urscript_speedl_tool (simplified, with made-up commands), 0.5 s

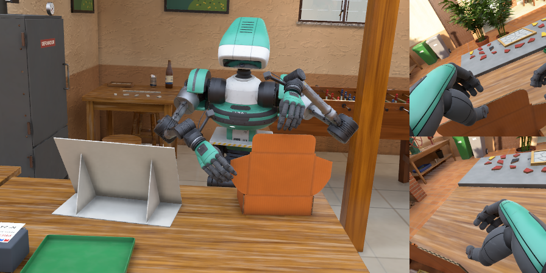R 109 493 1407, 76 65 3, 5 -1 -100, 40, tips 14 19 124, 21 74 125, 4 74 125, -13 75 121, -28 77 109. L 275 348 1473, -27 92 -30, -4 30 95, 26, tips 15 -26 124, 21 -67 126, 4 -68 125, -13 -68 122, -28 -70 110. Base. Camera 1461, 1 26 97, 100 -4 0

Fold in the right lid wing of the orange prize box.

right: speedl(in_tool([0.011, -0.004, 0.013, 0.00, 0.00, 0.00]), a=5)
right: rq_move(149)
right: set_thumb([0.000, 0.000, 0.000])
right: set_index([0.000, 0.000, 0.000])
right: set_middle([0.000, 0.000, 0.000])
right: set_ring([0.000, 0.000, 0.000])
right: set_little([0.000, 0.000, 0.000])
left: speedl(in_tool([-0.009, 0.011, 0.027, 0.00, 0.00, 0.00]), a=5)
left: rq_move(197)
left: set_thumb([0.001, -0.010, -0.002])
left: set_index([0.000, 0.007, 0.000])
left: set_middle([0.000, 0.002, 0.000])
left: set_ring([0.000, 0.007, 0.000])
left: set_little([0.000, 0.007, 0.000])
set_base([0.000, 0.000, 0.000])
